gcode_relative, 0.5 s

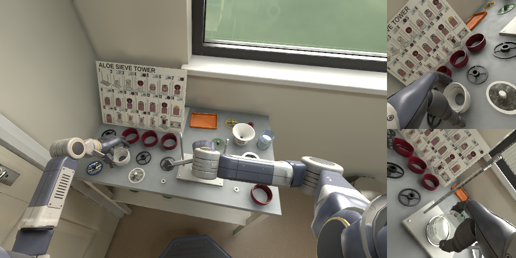R 419 -61 86, 1 -11 -99, 100 0 1, 70, tips 17 5 125, 24 90 125, 5 91 125, -10 43 56, -22 42 51. L 503 277 38, 0 0 -100, -90 43 0, 92, tips 15 6 125, 24 -100 125, 6 -100 125, -10 -40 66, -22 -39 59. Base. Head -5 52. Camera 109 -6 683, 62 -6 -78, -9 -100 0

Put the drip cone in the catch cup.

T1 G91 G1 X-0.3 Y-2.1 Z-2.0 A0.0 B0.0 C0.0 S55.5
T1 M100 (thumb) -1.5 -0.5 -0.2
T2 G91 G1 X0.0 Y0.0 Z0.0 A0.0 B0.0 C0.0 S91.6
